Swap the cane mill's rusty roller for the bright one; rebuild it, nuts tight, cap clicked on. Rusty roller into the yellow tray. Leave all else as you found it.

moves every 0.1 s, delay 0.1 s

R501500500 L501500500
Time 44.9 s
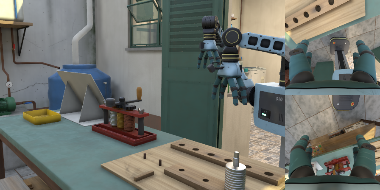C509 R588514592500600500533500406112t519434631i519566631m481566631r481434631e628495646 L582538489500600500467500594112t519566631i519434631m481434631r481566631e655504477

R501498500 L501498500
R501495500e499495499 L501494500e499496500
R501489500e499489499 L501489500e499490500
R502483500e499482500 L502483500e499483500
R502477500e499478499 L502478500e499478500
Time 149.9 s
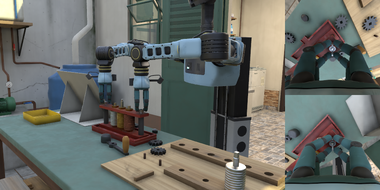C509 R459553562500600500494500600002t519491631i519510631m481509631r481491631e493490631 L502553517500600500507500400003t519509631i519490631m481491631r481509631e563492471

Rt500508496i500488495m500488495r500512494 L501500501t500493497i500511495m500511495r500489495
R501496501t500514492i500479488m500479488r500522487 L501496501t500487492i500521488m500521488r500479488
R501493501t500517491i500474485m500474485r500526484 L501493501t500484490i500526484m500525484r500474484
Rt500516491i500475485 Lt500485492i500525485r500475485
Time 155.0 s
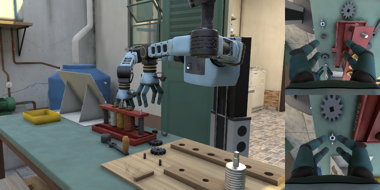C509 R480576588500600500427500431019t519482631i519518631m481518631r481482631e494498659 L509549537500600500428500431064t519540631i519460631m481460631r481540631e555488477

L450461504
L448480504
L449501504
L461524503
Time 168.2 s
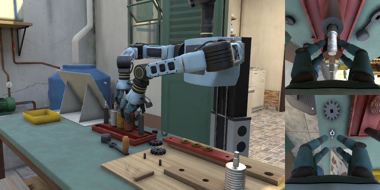C509 R480563587500600500427500431019t519482631i519518631m481518631r481482631e495493661 L489566530471590531428500431029t520521630i519476630m481476631r481522630e566500469

L501468498
L503451490t499472487i500543475m500543474r500459475
L507440479t499469484i500546469m500546469r500455470e518479492
L510444464t498466481i500549464m500549464r500452464e525482490
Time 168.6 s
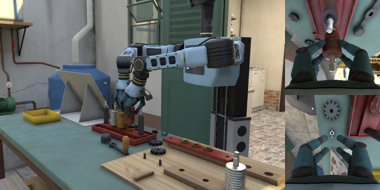C509 R480563587500600500427500431019t519482631i519518631m481518631r481482631e495493661 L489555528471591531428500431028t520521630i519477631m481477631r481522630e568497468

L512453451e531487489
L513467442t498467482r500452465e532495490
L514475438i500549464e533499491
L514481437e530500493
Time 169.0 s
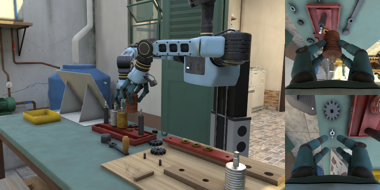C509 R480563587500600500427500431019t519482631i519518631m481518631r481482631e495494661 L493541511471590531428500431028t520520629i519477630m481477631r481522630e579492464

L515486436e526501495
L515489435e523502496
L515492435499500500500e518501498
L515494435
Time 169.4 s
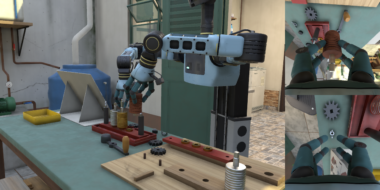C509 R480563587500600500427500431019t519482631i519518631m481518631r481482631e495493661 L498537488471590532427501431028t520520629i519477630m481477631r481522630e589493462

L515496435
L515497435
L515499435
L515500435
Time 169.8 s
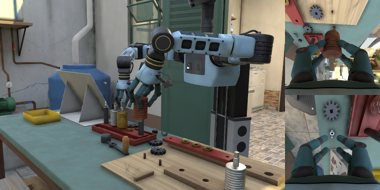C509 R480563587500600500427500431019t519482631i519518631m481518631r481482631e495493661 L503538464471590531427501431028t520520629i519477630m481477631r481522630e594494461

L515501437
L514501441
L513502447
L510501458
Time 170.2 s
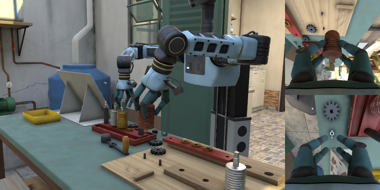C509 R480563587500600500427500431019t519482631i519518631m481518631r481482631e495493661 L507539442471590532427501431028t520520629i519477630m481477631r481522630e592495461

L508500468
L505498482
hold
hold
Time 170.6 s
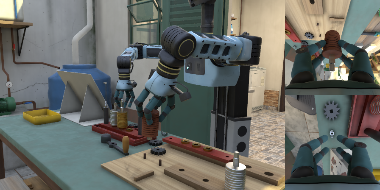C509 R480563587500600500427500431019t519482631i519518631m481518631r481482631e495493661 L509541430471590531427501431028t520520629i519477630m481477631r481522630e585495462

hold
hold
hold
L502495503t498468483i501549463m501549463r501452464
R501499503
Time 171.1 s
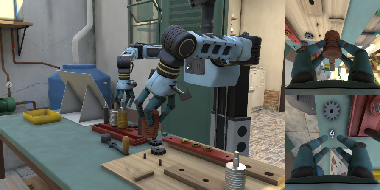C509 R480563587500600500427500431019t519482631i519518631m481518631r481482631e495493661 L509541430471591531427500431028t520520629i519477630m481477631r481522630e585495462

R501499504 L502494503
hold
hold
hold
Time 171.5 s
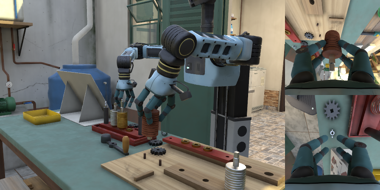C509 R480563587500600500427500431019t519482631i519518631m481518631r481482631e495493662 L509541430471591531427500431028t519520630i519477630m481477631r481522630e586495462

B500500499
B501499493
B501497480
B502494465
L500495505 B503491451
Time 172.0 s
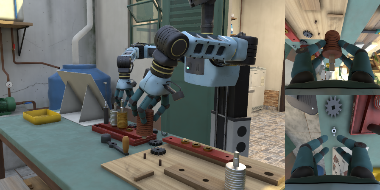C509 R479563592500600501425500434019t519482631i519518631m481518631r481482631e497493665 L503541434472590532425500434028t519520630i519477630m481477631r481522630e582495463

B504489441
B505488433
B505487427
B505487424
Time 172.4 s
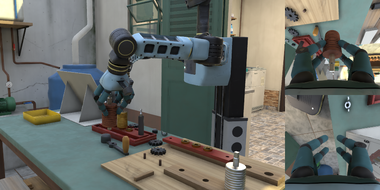C509 R478563618500600500414500449019t519482631i519518631m481518631r481482631e507494684 L473541458478591536414500449028t519520630i519477630m481477631r481522630e558495471

B504487425
B504488429
B504489436
B504490445
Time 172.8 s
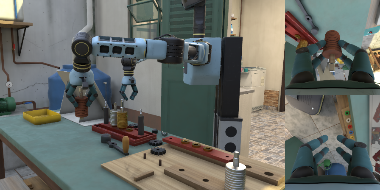C509 R483563647500600500405500468019t519482631i519518631m481518631r481482631e526493706 L444541492487591540405500468028t519520630i519477630m481477631r481522630e530495487

B503492457
B502495471
B501498486
B502501489
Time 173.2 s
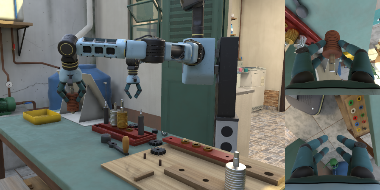C509 R488563662500600500402500479019t519482631i519518631m481518631r481482631e540493717 L432541513491591541402500479028t519520630i519477630m481477631r481522630e514495499

B506504478
Lt499468484i501549463m501549463r501452464 B511507461
Li501549463m501549463r501452464 B513507453
Li501549463m501549463r501452464 B512506457
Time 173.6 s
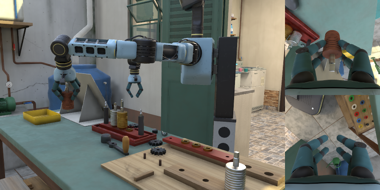C509 R490563668500600500401500487019t519482631i519518631m481518631r481482631e544493719 L422541523494590542401500487028t520520630i519477630m481477631r481522630e504495504

R502500502 Li501549463m501549463r501452464 B508504473
Li501549463m501549463r501452464
Li501549463m501549463r501452464 B500500499
Li501549462m501549463r501452463 B500500499
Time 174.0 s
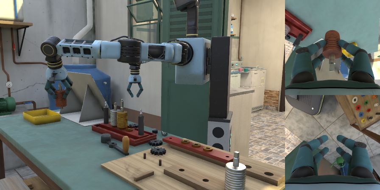C509 R491564675500600500400500494019t519482631i519518631m481518631r481482631e551493722 L413541535498591542400500494028t520520630i519477630m481477630r481522630e492495510

Li501549462m501549463r501452463 B501501496
Li501549463m502549463r502452464 B502501494
Li502549463m502549463r502452464 B502501492
Lt498469485i502549463m502549463r502452464 B502502491
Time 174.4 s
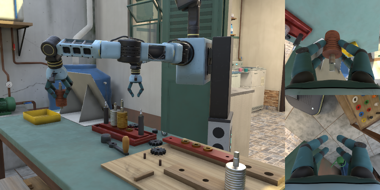C509 R491563675500600500400500495019t519482631i519518631m481518631r481482631e551494722 L412541537498591542400500495028t520520630i519477630m481477630r481522630e491495511

Li502549463m502549463r502452464 B503502489
Li502549463m502549463r502452464 B503502488
Li502549462m502549463r502452463 B503502487
Li502549462m502549463r502452463 B504502487
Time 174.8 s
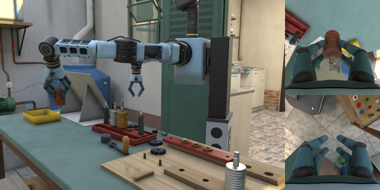C509 R493563678500600500400500498019t519482631i519518631m481518631r481482631e554493722 L409541542499591542400500498028t520521630i519477630m481477630r481522630e487495514

Li502549463m502549463r502452464 B505502485
Li502549463m502549463r502452464 B504503484
Li502549463m502549463r502452464 B504503483
Li502549462m502549463r502452463 B505503483
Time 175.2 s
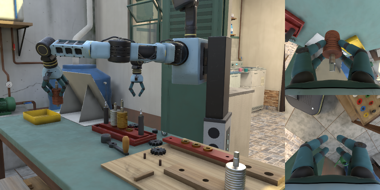C509 R494564682500600500400500503019t519482631i519518631m481518631r481482631e557494723 L404541550501591542400500503028t520521630i519477630m481477630r481522630e481495518

Li502549462m502549463r502452463 B505503483
Li502549462m502549463r502452464 B505503482
Li502549462m502549463r502452464 B505503482
Li502549463m502549463r502452464 B505503482
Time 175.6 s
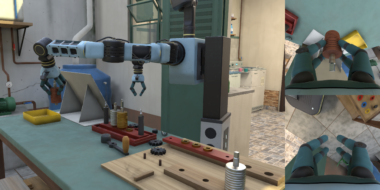C509 R496563686500600500400500508019t519482631i519518631m481518631r481482631e561494724 L399541559504591542400500508028t520521630i519477630m481477630r481522630e475495523

Li502549463m502549463r502452464 B505503482
Li502549462m502549463r502452463 B505503482
Li502549462m502549463r502452463 B504503483
Li502549462m502549463r502452463 B504502483
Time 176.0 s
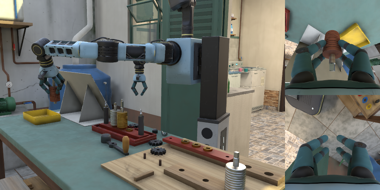C509 R498563690500600500401500513019t519482631i519518631m481518631r481482631e565494725 L395541568506591542401500513028t520521630i519477630m481477630r481522630e468495528

Li502549462m502549463r502452463 B504502483
Li502549462m502549463r502452463 B505503484
Li502549462m502549463r502452463 B504503486
Li502549462m502549463r502452463 B504502487
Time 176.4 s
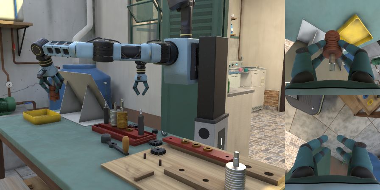C509 R500563694500600500402500518019t519482631i519518631m481518631r481482631e569494725 L391540577508591542402500518028t520521630i519477630m481477630r481522630e462495534

Lt498469485i502549462m502549463r502452463 B503502487
Li502549462m502549463r502452463 B503502488
Li502549462m502549463r502452463 B503502490
Li502549462m502549463r502452463 B503501491
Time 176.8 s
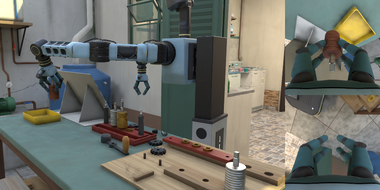C509 R502563696500600500402500522019t519482631i519518631m481518631r481482631e572494725 L389541584509591541402500522028t520521630i519477630m481477630r481522630e458495538

Li502549462m502549463r502452463 B502501493
Li502549462m502549463r502452463 B501501494
Li502549462m502549463r502452463 B501501496
Li502549462m502549463r502452463 B501501497
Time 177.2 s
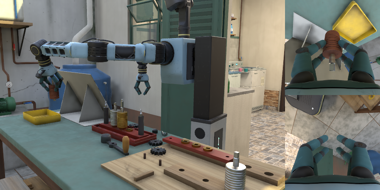C509 R503563698500600500403500524019t519482631i519518631m481518631r481482631e574494725 L387541588510591541403500524028t519521630i519477630m481477630r481522630e456495541

Li502549462m502549463r502452463
Li502549462m502549463r502452464
Li502549462m502549463r502452464
Li502549462m502549463r502452464
Li502549462m502549463r502452463
Li502549462m502549463r502452463
Lt498469486i502549462m502549463r502452463
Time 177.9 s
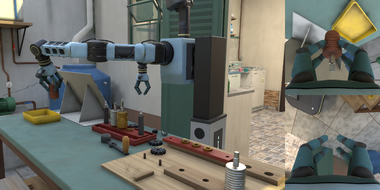C509 R503563698500600500403500524019t519482631i519518631m481518631r481482631e574494725 L387541588510591541403500524028t519521630i519477630m481477630r481522630e455495541

Li502549462m502549463r502452463
Li502549461m502549462r503452463
Lt498469485i502549462m503549463r503452463
Li502549462m503549463r503452463
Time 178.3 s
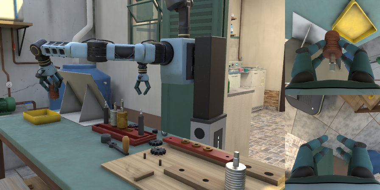C509 R503563698500600500403500524019t519482631i519518631m481518631r481482631e574494725 L387541588510591541403500524028t519521630i519477630m481478630r481522630e455495541

Li502549462m503549463r503452463
Li503549462m503549463r503452463
Li503549462m503549463r503452463
Li503549462m503549463r503452463
Li503549462m503549463r503452463
Li503549462m503549463r503452463
Li503549462m503549463r503452463
Li503549462m503549463r503452463
Li503549462m503549463r503452463
Li503549462m503549463r503452463
Li503549462m503549463r503452463
Li503549462m503549463r503452463
Li503549462m503549463r503452463
Li503549462m503549463r503452463
Li503549462m503549463r503452463
Li503549462m503549463r503452463
L503494500499501500500i503549462m503549463r503452463
L502485500495507502500i503549462m503549463r503452463
L501475500490514504500i503549462m503549463r503452463
L499468500485521506500i503549462m503549463r503452463
L496467500482525508500i503549462m503549463r503452463
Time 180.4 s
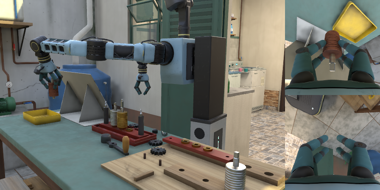C509 R503563698500600500403500524019t519482631i519518631m481518631r481482631e574494725 L387536588512594533406500534028t519521630i519477630m481478630r481522630e454493544

L493470499481527510500i503549462m503549463r503452463
L491474497482528512500i503549462m503549463r503452463
L488480496483528514500i503549462m503549463r503452463
L486485495484528515500i503549462m503549463r503452463
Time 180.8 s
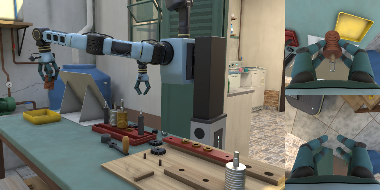C509 R503563698500600500403500524019t519482631i519518631m481518631r481482631e574493725 L383528587507599509422500562028t519521630i519477630m481478630r481522630e452487556

L485492496485528516500i503549462m503549463r503452463
L485497496486528517500i503549462m503549463r503452463
L486502497488528519500i503549462m503549463r503452463
L487506498490528520500i503549462m503549463r503452463
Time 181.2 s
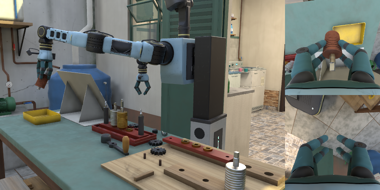C509 R503563698500600500403500524019t519482631i519518631m481518631r481482631e574493725 L376527585487599492447500585028t519521630i519477630m481478630r481522630e452485557

L488509499492528521500i503549462m503549463r503452463
L489511500494528521500i503549462m503549463r503452463
L490513501495528521500i503548462m503548463r503452463
L491514502497528522500i503548462m503548463r503452463
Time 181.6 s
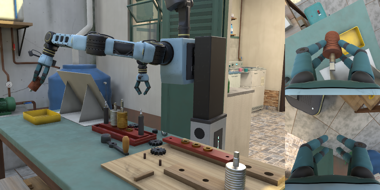C509 R503563698500600500403500524019t519482631i519518631m481518631r481482631e574493725 L370531585461592492479500598027t519521630i519478630m481478630r481522630e454488546

L492517503499528522500i503548462m503548463r503452463
L493519504501528522500i503548462m503548464r503452463
L493523506503528522500i503548462m503548464r503452463
L493526509504527521500i503548462m503548464r503452463
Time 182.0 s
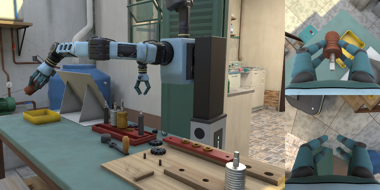C509 R503563698500600500403500524019t519482631i519518631m481518631r481482631e574494725 L365539586438578508512500599027t519521630i519478630m481478630r481522630e459493534

L494535517504521516500i503548462m503548464r503452463
L496544524502512510500i503548462m503548464r503452463
L500546530i503548462m503548464r503452463e486508524
L504542532500502502500i503548462m503548464r503452463
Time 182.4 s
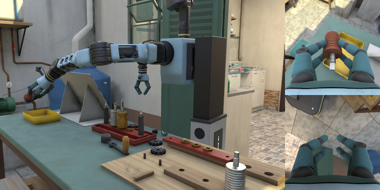C509 R503563698500600500403500524019t519482631i519518631m481518631r481482631e574494725 L361553593430566526534500594027t519521630i519478630m481478630r481522630e460498531

L508532529i503548462m503548464r503452463
L510523523i503548462m503548464r503452463
L509512514i503548462m503548464r503452463
Li503548462m503548464r503452463
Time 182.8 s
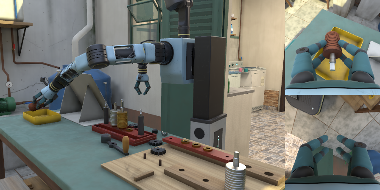C509 R503563698500600500403500524019t519482631i519518631m481518631r481482631e574493725 L363566603430566526535500594027t519521630i519478630m481478630r481522630e456501540

Li503548462m503548464r503452463
Li503548462m503548464r503452463
L503496500i503548462m503548464r503452463
L503497500i503548462m503548464r503452463
L503504500i503548462m503548464r503452463
L504512500i503548462m503548464r503452463
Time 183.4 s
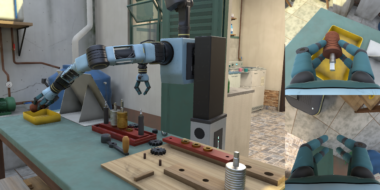C509 R503563698500600500403500524019t519482631i519518631m481518631r481482631e574493725 L363567603430566526535500594027t519521630i519478630m481478630r481522630e455501541

L504519500i503548462m503548464r503452463
L504521501i503548462m503548464r503452463
L503517500i503548462m503548464r503452463
L503511500i503548462m503548464r503452463
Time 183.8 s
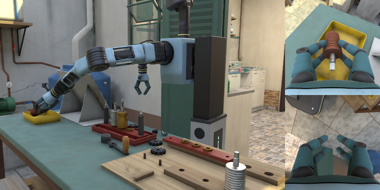C509 R503563698500600500403500524019t519482631i519518631m481518631r481482631e574493725 L363574603430566526535500594027t519521630i519478630m481478630r481522630e455504543

L503504499i503548462m504548464r503452462
Li503548462m504548464r503452462
Li503548462m504548464r503452462
Li503548462m504548464r503452462
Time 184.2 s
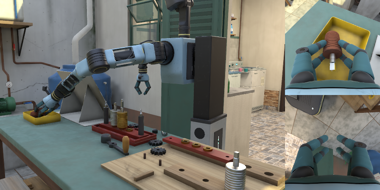C509 R503563698500600500403500524019t519482631i519518631m481518631r481482631e574493725 L363577603429565527535500594027t519521630i519478630m481478630r481522630e455506544

Li503548462m504548464r503452462
R501498500 L502501500t499474489i502542473m502542474r502458473
R502492500 Lt499490497i502519493m502518493r502481493
R501483500 L502500500t500501500i500499500m500499500r500501500
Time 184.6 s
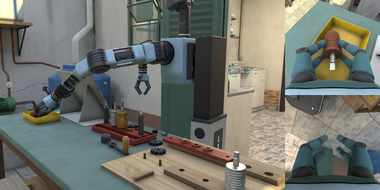C509 R503563698500600500403500524019t519482631i519518631m481518631r481482631e574493725 L363577603429565527535500594027t520521630i519478630m481478630r481522630e455506544

R501476500 L501499500t500503500i500497500m500497500r500503500
R501473500 L501498500t500504500i500496500m500496500r500504500
R501475500 L505490499t499511500i500489500m500490500r500509500
R502479500 L512478496i500491501m500491500r500509500
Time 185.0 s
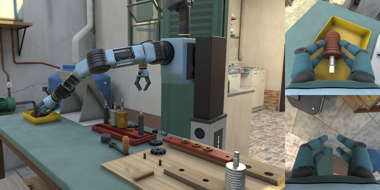C509 R503555698500600500403500524019t519482631i519518631m481518631r481482631e574491725 L363578603429565527535500594036t520526630i519474630m481470631r481530631e455506544

R503487500 L519465490500497498500i500494501m500493500r500507500
L522458483499493496500m500498500r500502500
L518460470498484491500m500501500r500499500
L513467457497475485500t500500501
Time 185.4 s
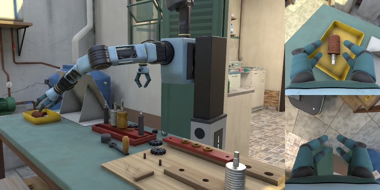C509 R503551698500600500403500524019t519482631i519518631m481518631r481482631e575489725 L369566599430567522530500595052t519534630i519466631m481464631r481536631e458502536

L509477449497468479500
L510483447499464476500
L513487450502462475500
R501499500e500500500 L517489453504461476500e496491507
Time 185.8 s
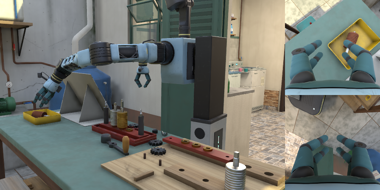C509 R503551698500600500403500524019t519482631i519518631m481518631r481482631e575489725 L373558581444583497492499600052t519534631i519466631m481465631r481535631e460498532

Re498498499 L523491456506461476500
L528491458509461477500
L536493462512461479500
L543494466514462481500
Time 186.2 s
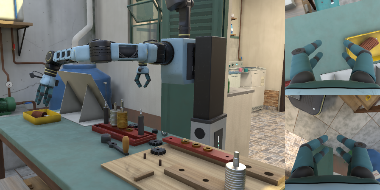C509 R503551698500600500403500524019t519482631i519518631m481518631r481482631e575488725 L381555565475596486448499585052t519534631i519466631m481465631r481535631e460496532

L546495474513467484500
L545496482511473488500
L538497491508481491500
L530498496506487494500
